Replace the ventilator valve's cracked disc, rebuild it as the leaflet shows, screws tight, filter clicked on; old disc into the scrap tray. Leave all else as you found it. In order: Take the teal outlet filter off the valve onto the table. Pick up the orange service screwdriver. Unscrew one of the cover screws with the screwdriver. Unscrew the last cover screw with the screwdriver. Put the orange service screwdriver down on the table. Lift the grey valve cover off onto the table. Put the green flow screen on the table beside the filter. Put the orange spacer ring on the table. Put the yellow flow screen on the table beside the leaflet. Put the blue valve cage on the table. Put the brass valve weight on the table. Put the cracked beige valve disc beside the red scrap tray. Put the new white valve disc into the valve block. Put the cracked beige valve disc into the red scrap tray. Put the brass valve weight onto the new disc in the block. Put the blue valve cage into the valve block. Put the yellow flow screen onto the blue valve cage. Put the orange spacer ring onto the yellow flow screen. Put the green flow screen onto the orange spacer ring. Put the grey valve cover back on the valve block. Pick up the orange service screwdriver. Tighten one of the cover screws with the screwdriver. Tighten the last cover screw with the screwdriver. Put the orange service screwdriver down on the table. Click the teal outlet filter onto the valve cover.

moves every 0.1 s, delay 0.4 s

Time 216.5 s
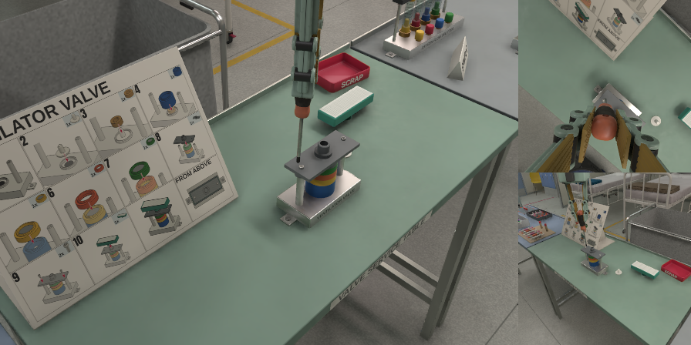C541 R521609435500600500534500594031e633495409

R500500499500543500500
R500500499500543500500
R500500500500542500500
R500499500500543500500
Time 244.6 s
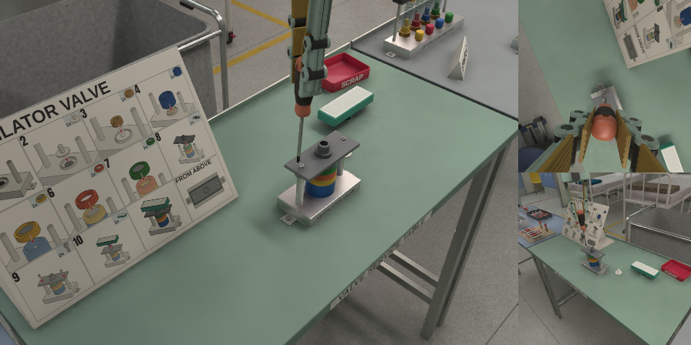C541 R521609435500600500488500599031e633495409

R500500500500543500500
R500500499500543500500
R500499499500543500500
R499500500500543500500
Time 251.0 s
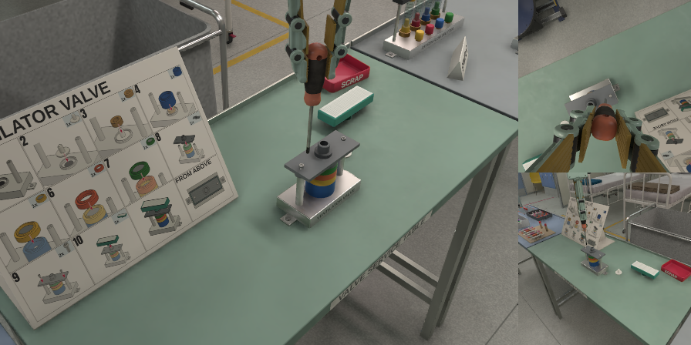C541 R525605438500600500400500493031e637491410

R506497505500543500500
R506500505500543499500
R506500506500543499500
R505500506500543499500
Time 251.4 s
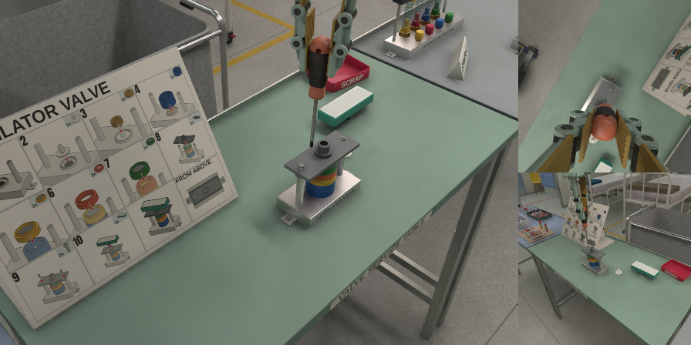C541 R527603440500600500414500551031e639489411

R505499506500542500500
R505500506500543500500
R506500505500543500500
R506500505500543500500
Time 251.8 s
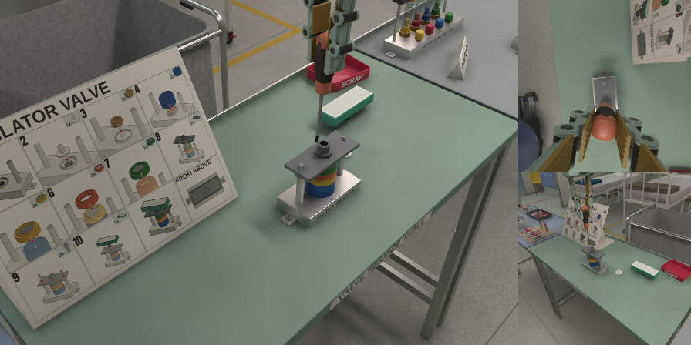C541 R530603442500600500460500592031e640488412

R506499505500542500500
R506499506500543500500
R506499506500543500500
R506500506500543500500
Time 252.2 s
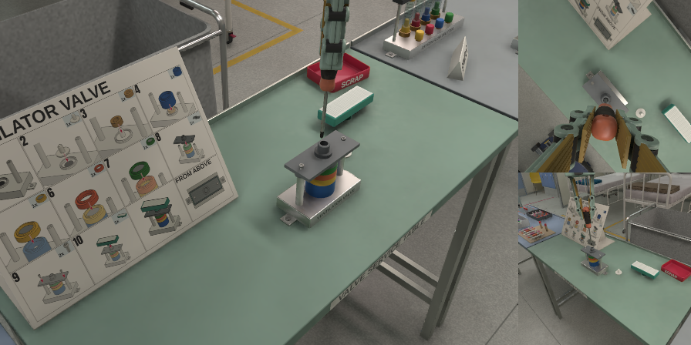C541 R532603445500600500521500598031e642487413

R506500506500543500500
R505500506500543499500
R505500506500543499500
R505502505500543500500
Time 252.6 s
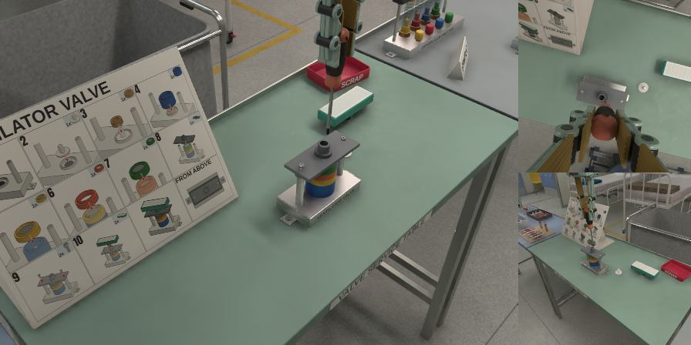C541 R534603447500600500574500568031e644486414

R505503505500542500500
R505504505500542500500
R504505505500543500500
R504505505501543500500
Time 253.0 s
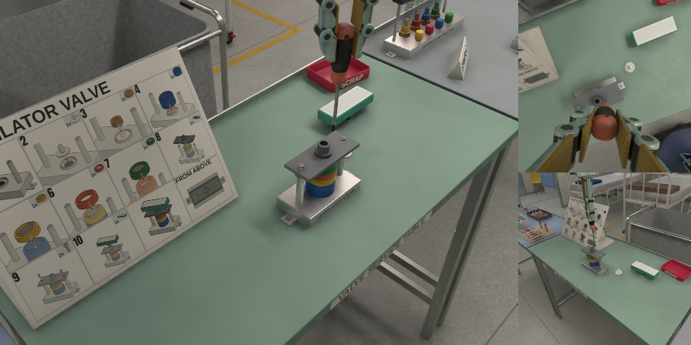C541 R537603449500600500599500512031e645485415

R504504505501543500500
R504504505500543500500
R505505506500543500500
R505505506500543500500
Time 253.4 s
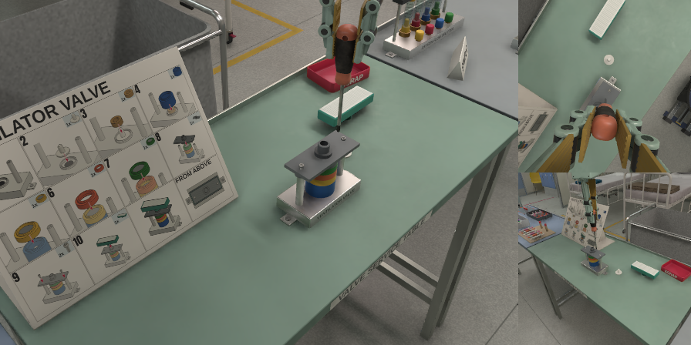C541 R539605451500600500588500452031e645484416

R504505505500542500500
R503504504500538500500
R503503504500533500500
R503502503500525500500
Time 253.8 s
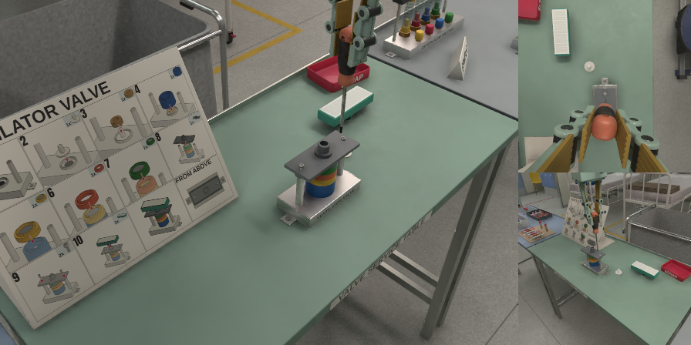C541 R540607454500600500544500410031e646484417

R502501502500516500500
R501501500500507500500
hold
R500500500
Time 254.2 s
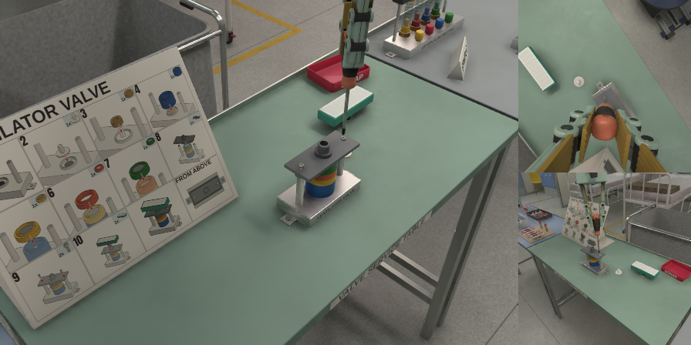C541 R542609456500600500493500400031e647484418

hold
hold
R500501500500501500500
R500502500
